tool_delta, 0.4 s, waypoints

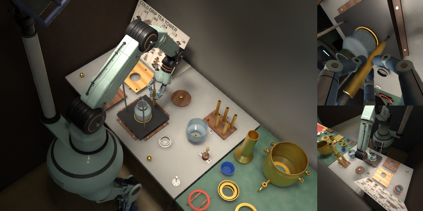R -10 1406 1008, -37 82 -44, 93 29 -25, 14, tips 0 -16 147, 13 6 146, -13 6 146. Base. Camera 2256, 0 83 56, 100 -1 0

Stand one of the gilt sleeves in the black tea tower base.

R517510532500500500486t500512494i493493496m510492494
